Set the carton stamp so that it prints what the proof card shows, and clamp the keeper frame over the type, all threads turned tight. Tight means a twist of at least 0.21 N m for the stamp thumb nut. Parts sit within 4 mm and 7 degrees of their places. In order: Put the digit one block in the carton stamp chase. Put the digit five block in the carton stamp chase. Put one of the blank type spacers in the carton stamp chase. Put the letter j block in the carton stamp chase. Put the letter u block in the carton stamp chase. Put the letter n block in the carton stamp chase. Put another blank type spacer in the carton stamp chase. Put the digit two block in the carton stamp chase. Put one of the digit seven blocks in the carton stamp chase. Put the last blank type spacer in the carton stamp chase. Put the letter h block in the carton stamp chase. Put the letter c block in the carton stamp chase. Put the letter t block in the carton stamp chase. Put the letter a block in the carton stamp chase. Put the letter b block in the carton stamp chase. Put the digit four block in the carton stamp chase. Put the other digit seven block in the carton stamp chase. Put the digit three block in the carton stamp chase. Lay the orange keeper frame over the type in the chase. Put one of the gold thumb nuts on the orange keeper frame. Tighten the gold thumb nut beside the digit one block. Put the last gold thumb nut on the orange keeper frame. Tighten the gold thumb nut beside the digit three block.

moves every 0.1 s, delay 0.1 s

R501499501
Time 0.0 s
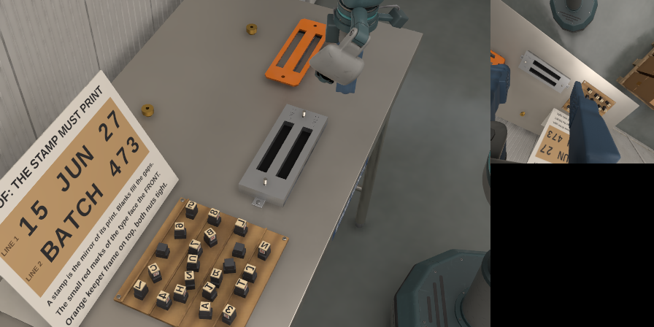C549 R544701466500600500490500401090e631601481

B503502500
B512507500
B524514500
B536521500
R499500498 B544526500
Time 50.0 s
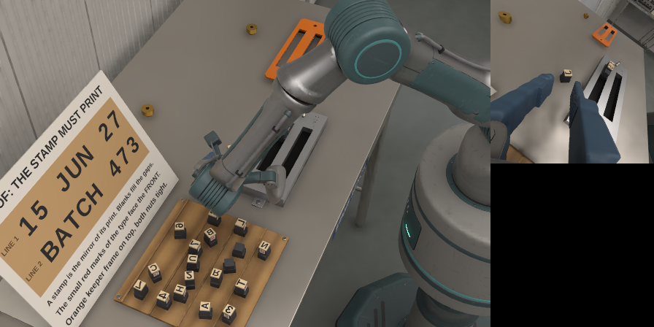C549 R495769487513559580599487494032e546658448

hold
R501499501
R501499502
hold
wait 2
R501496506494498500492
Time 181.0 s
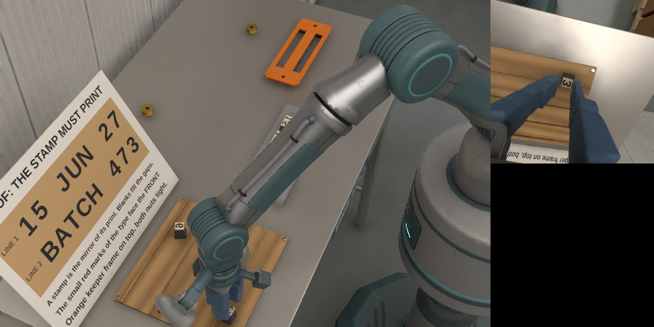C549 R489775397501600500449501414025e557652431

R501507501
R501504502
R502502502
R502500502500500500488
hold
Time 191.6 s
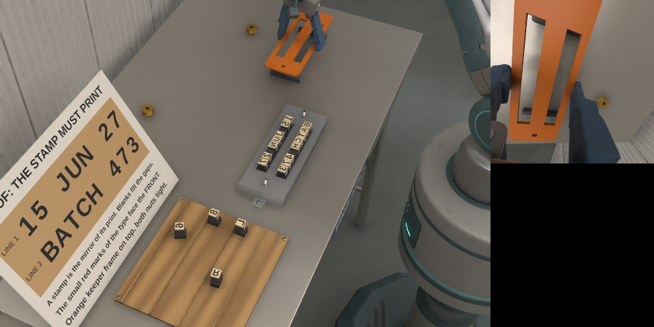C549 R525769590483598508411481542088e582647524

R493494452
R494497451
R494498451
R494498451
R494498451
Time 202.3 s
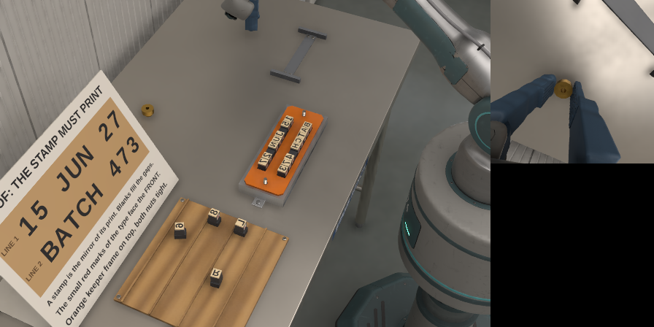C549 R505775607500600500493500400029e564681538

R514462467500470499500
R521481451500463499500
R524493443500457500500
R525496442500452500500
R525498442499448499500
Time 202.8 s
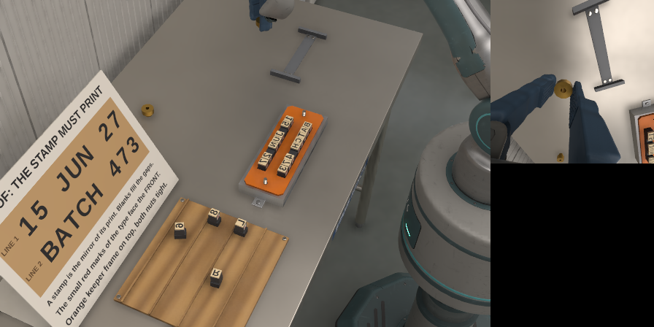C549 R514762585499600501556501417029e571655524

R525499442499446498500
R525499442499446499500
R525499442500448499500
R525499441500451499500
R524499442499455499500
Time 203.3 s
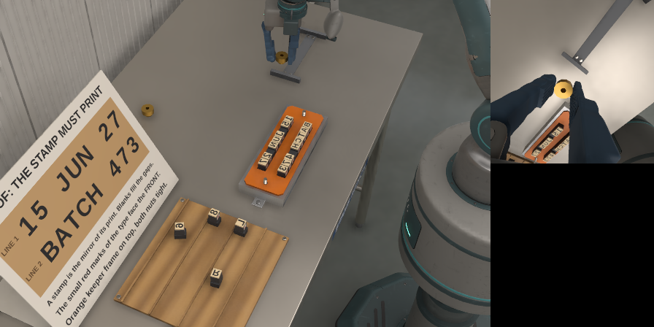C549 R528762554499600501600500503029e581636507

R523498446499463499500
R521499451499471500500
R518502459499480500500
R514506468499487500500
R508510480
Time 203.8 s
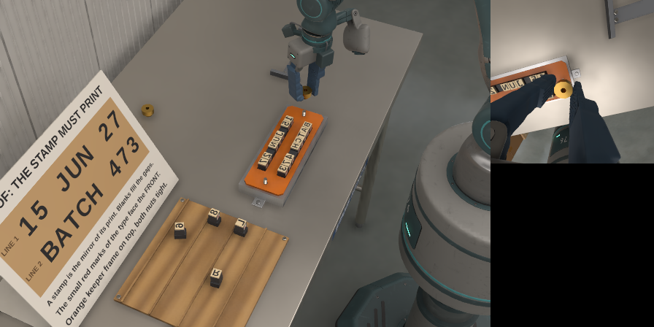C549 R539763527500600500582500558029e590627491

R503511490
R502507496500500500500
hold
R501498499500500500500
hold
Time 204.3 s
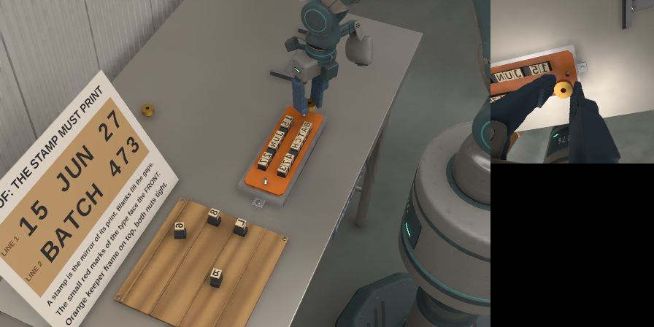C549 R540767524500600500581500559029e588627491

R500499500
R499501502
R497503505
R496504506
R497505505
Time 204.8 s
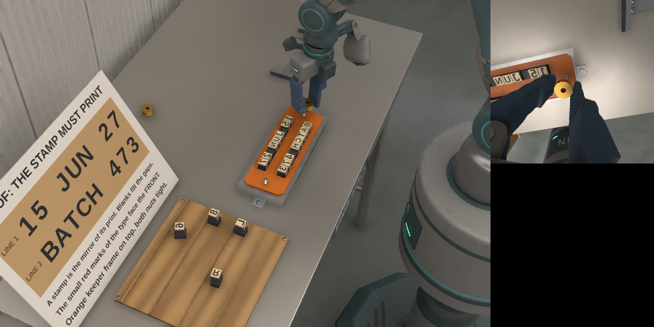C549 R539768526500600500581500559029e587628492

R499504502
R500503500
R500502499
R501503499
R501503499
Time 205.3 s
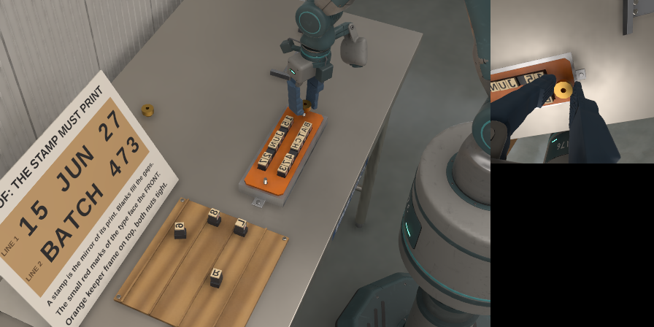C549 R538771527500600500581500559029e584630495

R501504499
R501504499
R501503499
hold
hold
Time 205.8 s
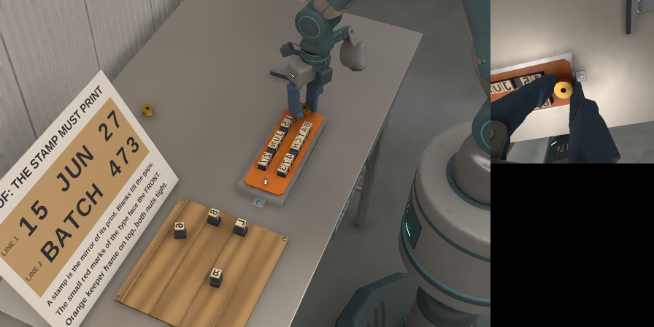C549 R538773527500600500581500559029e583631496

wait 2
R502499497500511500500
R503499496500525500500
R503499494500540500500
R502499492500551500500
R501499492499556500500
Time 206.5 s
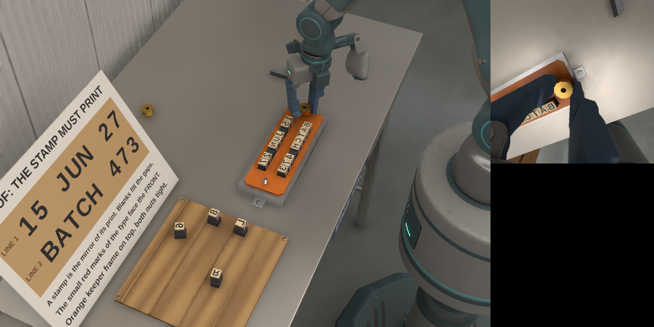C549 R538773526500600501599500517029e583630494

R500499492499557501500
R498499492499557501500
R497499493499557501500
R496499494499557501500
R495499495500557501500
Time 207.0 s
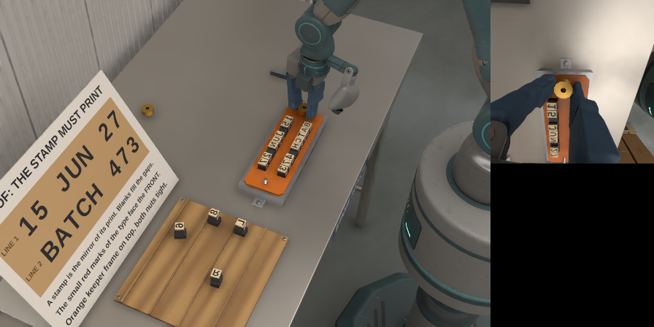C549 R537773523500600500570500428029e583630493

R494499497500557501500
R494499498500557501500
R494499500500557501500
R495499501500557501500
R495499503500558501500
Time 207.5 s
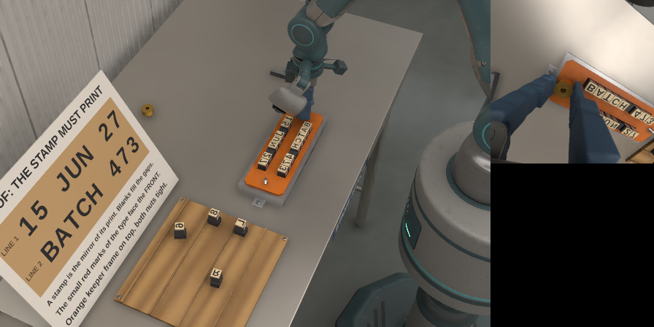C549 R534773522501600500470500405029e581631493

R496499504500558501500
R498499505501557501500
R499499506501557500500
R501499506501557500500
R502499506501558500500
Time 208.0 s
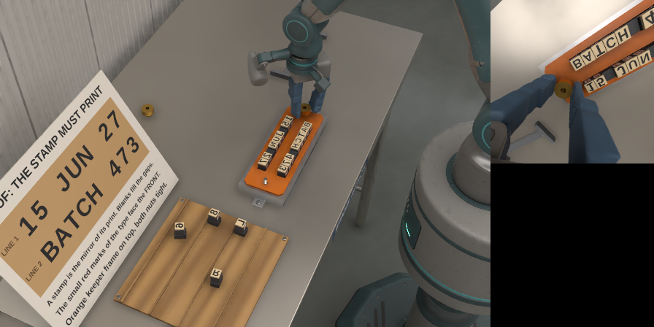C549 R531773525500600499400500493029e579632495

R504499506500558500500
R505499505500557500500
R507499504501557500500
R508499503501557499500
R508499501500557499500
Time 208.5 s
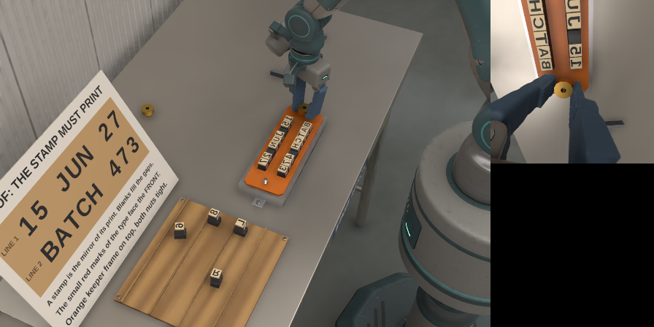C549 R533774528499600500448500585029e581632496

R508499500500555499500
R507499499500545499500
R505499498500531500500
R504499498500516500500
hold
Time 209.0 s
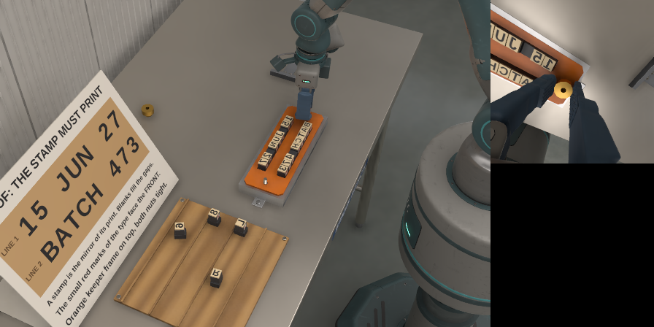C549 R536774529499600500523500597029e582632496

hold
R501499498499500499510
hold
R501498498
R501494498
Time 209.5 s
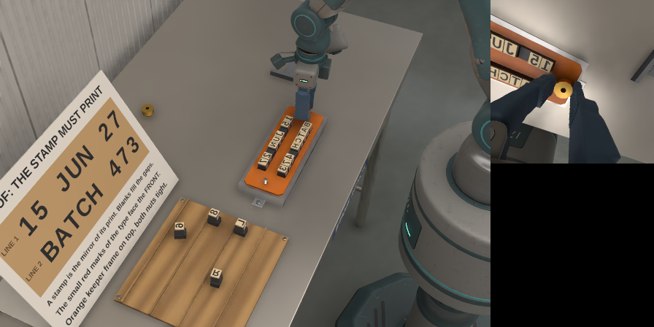C549 R536773529500600500528500596038e582632496

R501491498500498500500
R499491500500490501500
R497494501500479501500
R495497501500464500500
R494499499500451500500
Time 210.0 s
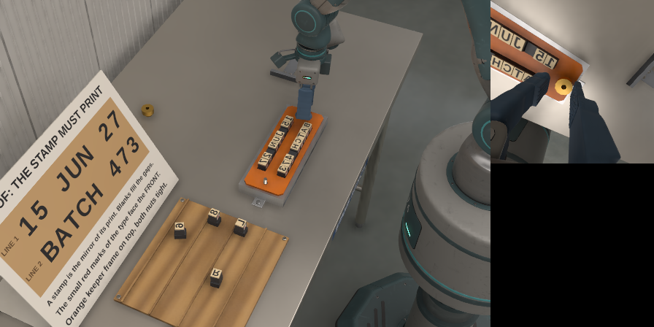C549 R535771529500600500513500599039e583631496

R493499497500446500497
R494499495500445500500
R495499494500445501500
R496499493500445501500
R497499492500445501500
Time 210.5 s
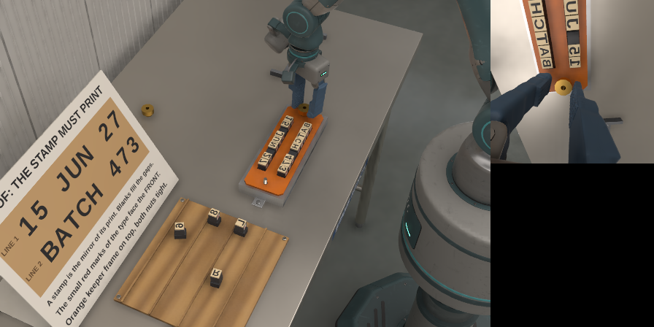C549 R532771528500600499424501565036e581632495

R499499492500445500500
R501498492500445500500
R502498491500445501500
R504499491500446501500
R505499492500446500500
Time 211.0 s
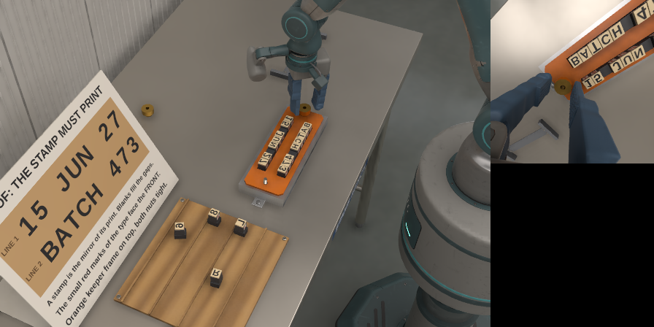C549 R531771524500600500406500467036e581631493

R506499494500445500500
R508499495500445500500
R509499497500445500500
R508498498500445499500
R508498499500445499500
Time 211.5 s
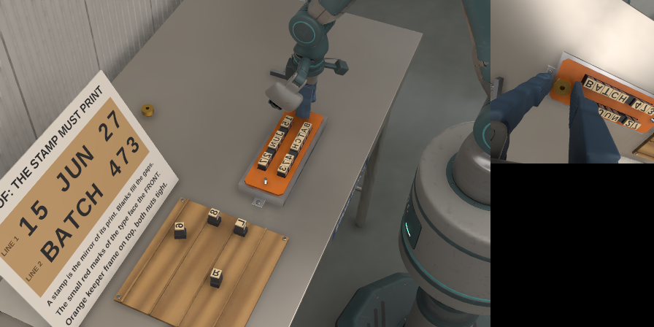C549 R534771521500600500481500402036e583630492

R509499501500445500500
R508499503500445500500
R507499504500445500500
R506499505500445500500
R505499507501446500500
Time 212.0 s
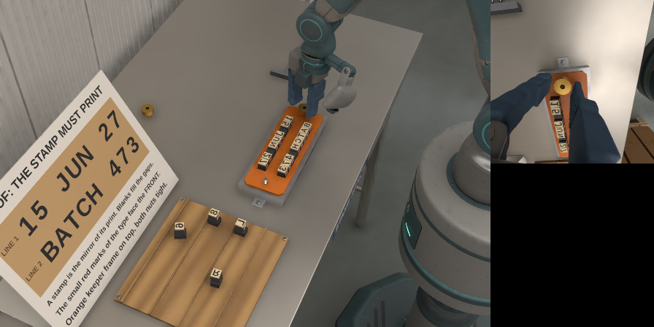C549 R538771523500600500582500442036e585629493

R503499507501445500500
R501499506501447499496
R499499505501459499500
R498500503500472500500
R499503500500486500500
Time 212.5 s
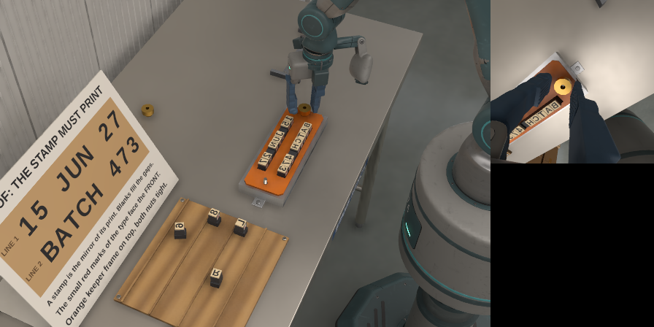C549 R539771526500600500597500523033e585630494

R500505499
hold
R500501499500500500483
hold
hold
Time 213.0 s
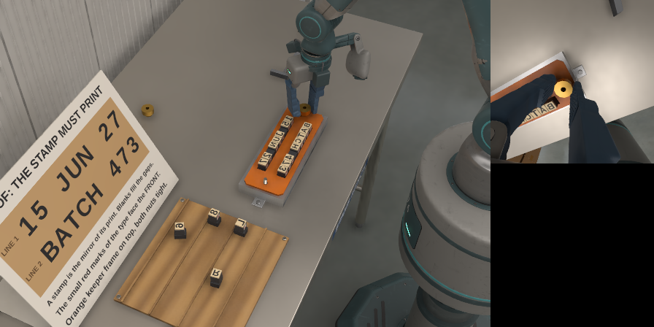C549 R538773526500600500594500535029e583631495

hold
R501500498500502501500
R501500497500512501500
R501500496500524501500
R501500494500538500500
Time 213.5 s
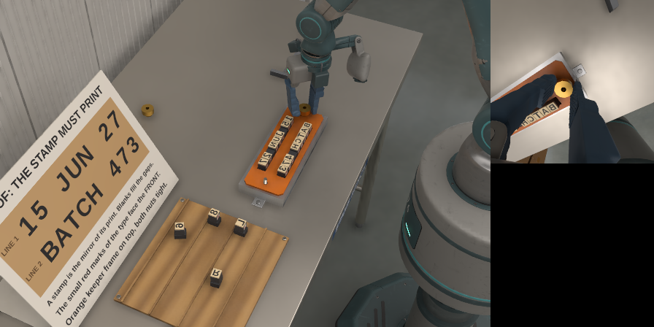C549 R538773526500600500597500524028e583630495

R500500493500550500500
R499500493499554501500
R498500493499555501500
R496500494500555501500
R496500495500555501500
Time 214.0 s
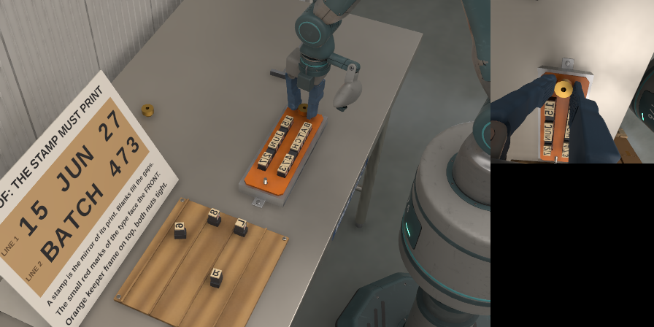C549 R538773523501600500577500436028e583630493

R495500496500555501500
R495500497500555501500
R494500499500555502500
R494500500500555502500
R495500501500555501500
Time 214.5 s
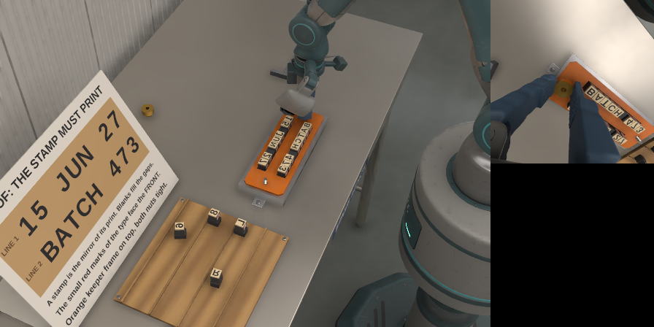C549 R534773522501600500485500401028e581631493

R496500503500555500500
R497500504501555500500
R498500504501555500500
R499500505501555500500
R500500506501555500500
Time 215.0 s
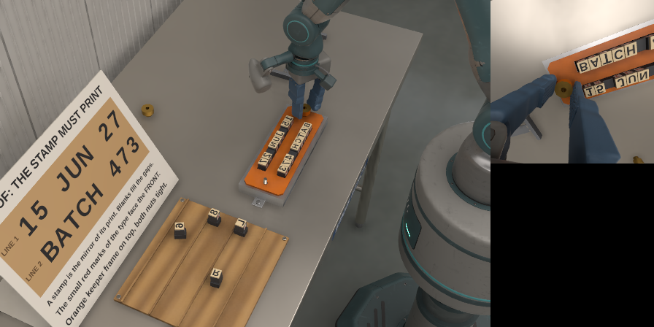C549 R531773524500600499408500461028e580632494

R502500506501555500500
R503500505501555500500
R504500505501555500500
R506500504500555499500
R507500503500555499500
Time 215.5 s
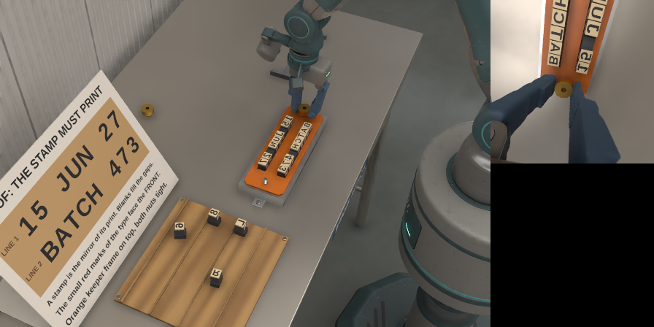C549 R532773528499600500426500567028e580632496

R508500502500555499500
R508500501500555499500
R508500500500553499500
R507500498500544499500
R506500498499532499500
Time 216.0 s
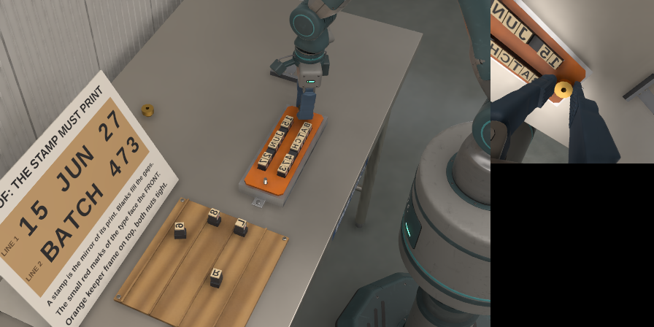C549 R535773529499600500506500600028e581632496

R504500498499517499500
R502500498500506500500
hold
hold
R502500498500500500510
R502500498500500500503
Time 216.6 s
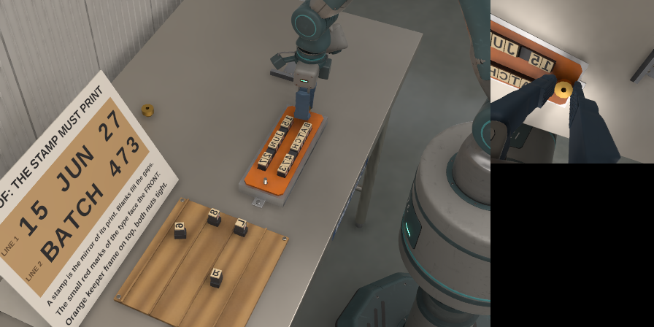C549 R536773529499600500527500596028e582632496

R502499498
R501494498
R501490499500499500504
R500491500500491500500
R498496501500479500500
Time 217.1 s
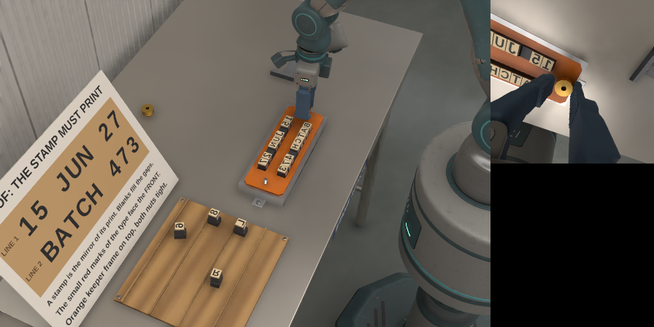C549 R536771529500600500525500597032e583631495

R495499501500464500500
R494499499500452500500
R494498497500447500500
R494499495500445500500
R495499494500445500500
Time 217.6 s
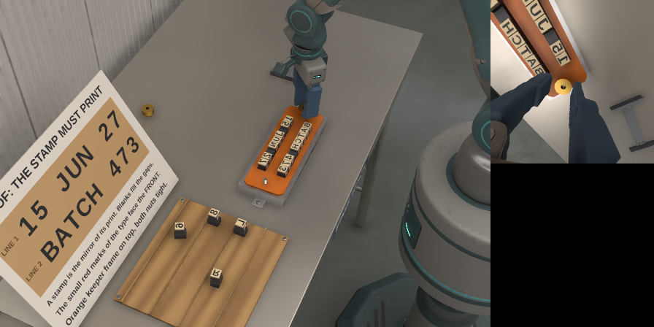C549 R533771529500600500448500586035e581632495

R496499493500445500500
R497498492500446500500
R498498492500446501500
R500499492500445501500
R503499491500445500500
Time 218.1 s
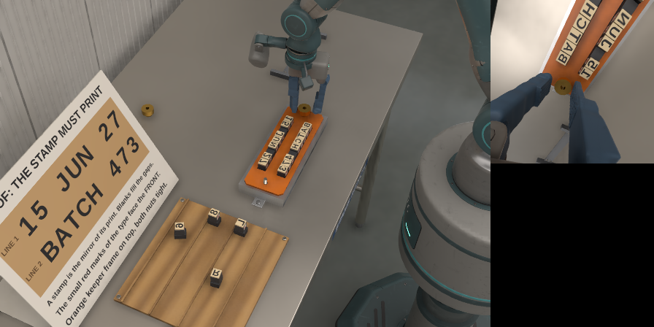C549 R531771525500600500400500509035e580632494

R504499491500446500500
R505499492500446500500
R506499494500445500500
R507499495500445500500
R509499496500446500500
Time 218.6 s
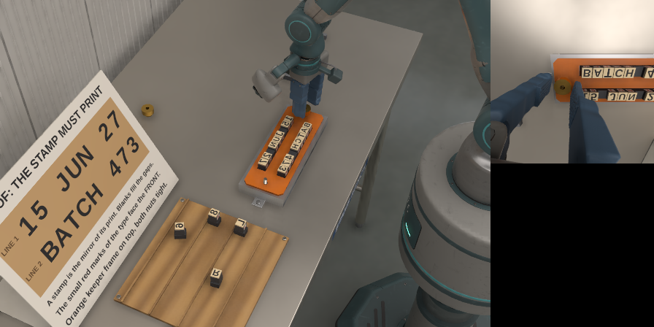C549 R532771522500600500442500419035e582630492

R509498498500446500500
R509498500500446499500
R508499501500445499500
R507499502500445500500
R507499504500446500500
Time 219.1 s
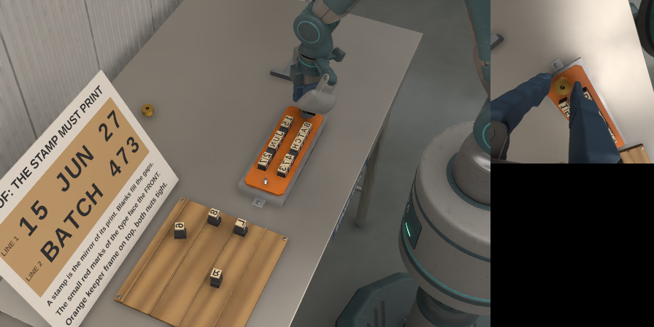C549 R537771521500600500549500413035e584629492

R506499506500446499500
R505499506500445499500
R503499506500445500500
R502499506501448500496
R500499505501459500500
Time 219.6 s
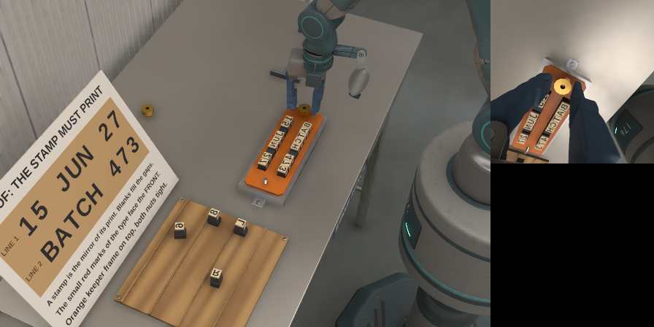C549 R539771524500600499599500487035e585629493

R498500503500472500500
R498503501500486500500
R500506499
R501504498
R501501499500500500483
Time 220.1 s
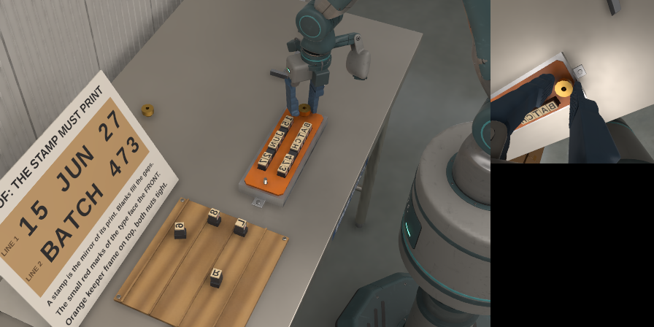C549 R538773526500600500595500532031e583631495

hold
R501499499
hold
R501499499500502501500
R501499498500512501500
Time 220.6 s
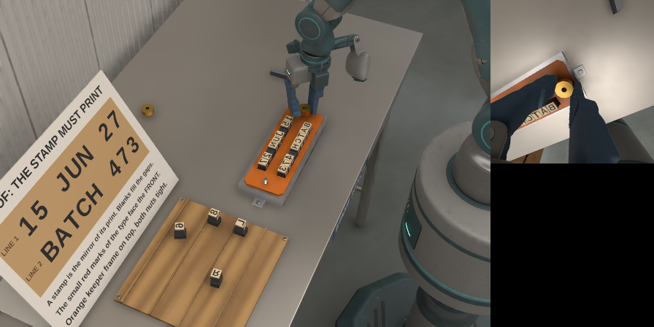C549 R538773526500600500595500532027e583631495

R502499496500524501500
R501499495500538500500
R501499493500548500500
R499499493500553501500
R498499493500554501500
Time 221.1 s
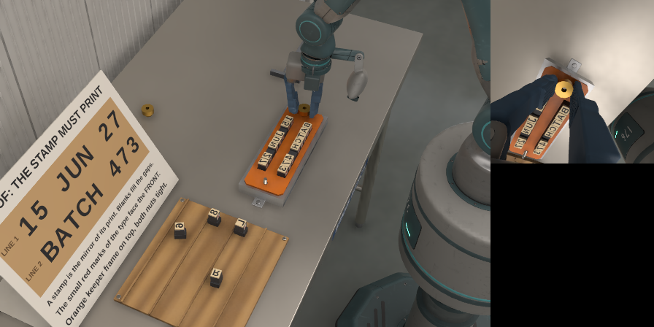C549 R538773524500600500591500459027e583630494

R497499494500554501500
R496499495500554501500
R496499496500554501500
R495499497500554501500
R495499498500554501500
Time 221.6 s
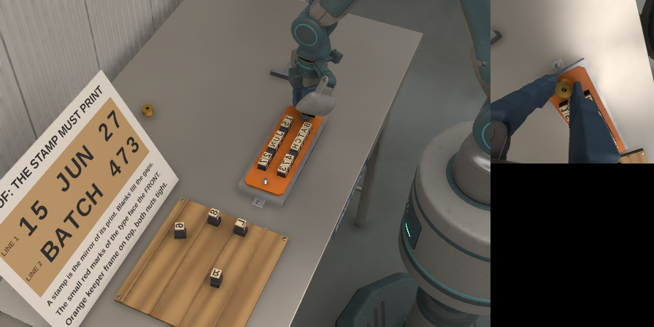C549 R535774522501600500513500401027e581631493

R495499499500553501500
R496499501500553501500
R496499502501554501500
R497499503501555500500
R498499504500554500500
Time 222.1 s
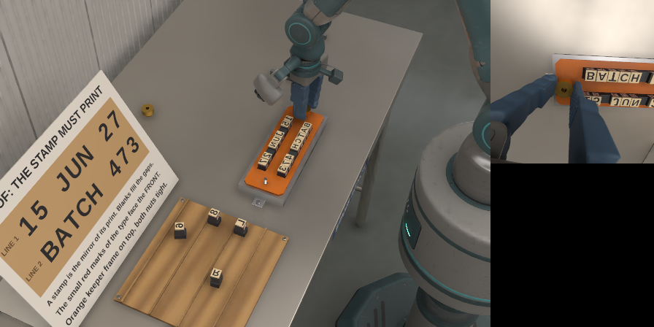C549 R532774523500600500429500429027e580632494

R499499504501554500500
R500499504501554500500
R501499505500554500500
R502499505500554500500
R504499504501554500500
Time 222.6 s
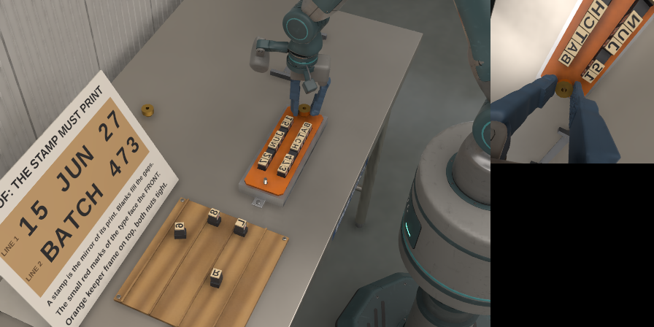C549 R532774526500600499406500533027e579633496

R505499504501554500500
R506499503500554500500
R506499502500554499500
R507499501500554499500
R507499500500552499500
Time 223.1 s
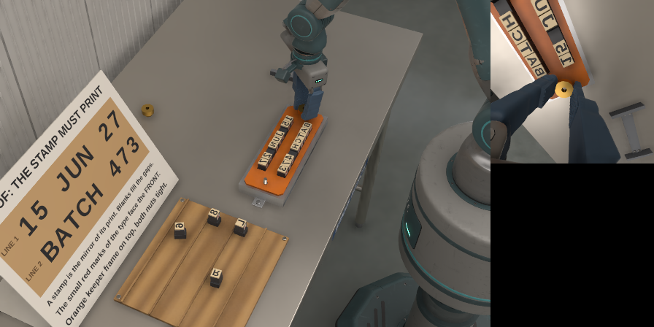C549 R534774528499600500469500595027e581632496

R506499499500543500500
R505499498500531500500
R503499498500516500500
R502499499500505500500
R501499499
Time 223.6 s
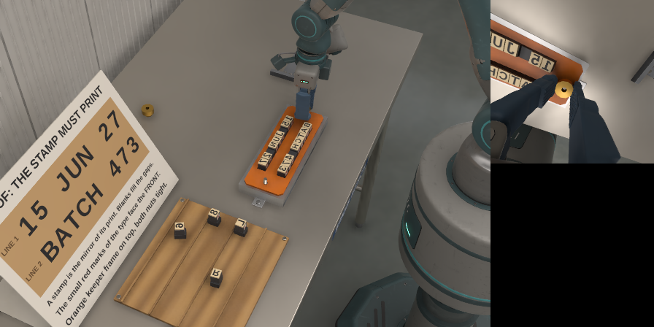C549 R536774528499600500527500596027e582632496

hold
R501499499500500500510
R501499499500500500504
R501498499
R501494499
R500490499500498500500
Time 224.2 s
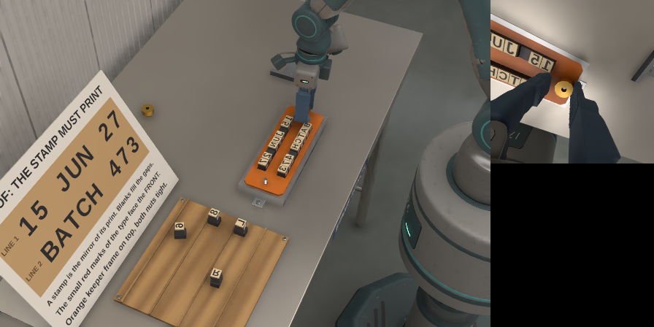C549 R536773528500600500528500596033e582631496

R500491501500490500505
R499496502500479500500
R496499501500464500500
R493499499500451500500
R492498497500445500500
